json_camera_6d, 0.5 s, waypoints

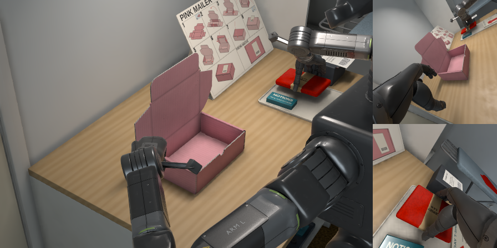R 390 -145 1879, 0 81 59, 61 -47 64, 96, tips 15 -12 123, 21 108 123, 4 109 123, -13 106 122, -27 102 104. L -66 106 1328, 0 56 83, -4 83 -56, 73, tips 15 -2 125, 24 -90 126, 7 -91 125, -10 -40 66, -21 -39 60. Base. Camera 1044, 0 -81 -59
{"right": {"position": [0.390, -0.145, 1.879], "rotation": [-0.795, -0.360, 0.488, 0.606, -0.467, 0.643], "gripper": 0.096, "thumb": [0.015, -0.012, 0.123], "index": [0.021, 0.108, 0.123], "middle": [0.004, 0.109, 0.123], "ring": [-0.013, 0.106, 0.122], "little": [-0.027, 0.102, 0.104]}, "left": {"position": [-0.066, 0.106, 1.328], "rotation": [0.999, 0.029, -0.025, -0.038, 0.831, -0.555], "gripper": 0.073, "thumb": [0.015, -0.002, 0.125], "index": [0.024, -0.090, 0.126], "middle": [0.007, -0.091, 0.125], "ring": [-0.010, -0.040, 0.066], "little": [-0.021, -0.039, 0.060]}, "base": [0.000, 0.000, 0.000]}

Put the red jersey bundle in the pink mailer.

{"right": {"position": [0.390, -0.178, 1.854], "rotation": [-0.795, -0.359, 0.489, 0.606, -0.466, 0.644], "gripper": 0.091, "thumb": [0.015, 0.000, 0.126], "index": [0.021, 0.101, 0.126], "middle": [0.004, 0.109, 0.123], "ring": [-0.013, 0.104, 0.122], "little": [-0.028, 0.104, 0.103]}, "left": {"position": [-0.066, 0.106, 1.327], "rotation": [0.999, 0.029, -0.025, -0.038, 0.831, -0.555], "gripper": 0.073, "thumb": [0.015, -0.003, 0.125], "index": [0.024, -0.090, 0.126], "middle": [0.007, -0.091, 0.125], "ring": [-0.010, -0.040, 0.067], "little": [-0.021, -0.039, 0.060]}, "base": [0.000, 0.000, 0.000]}
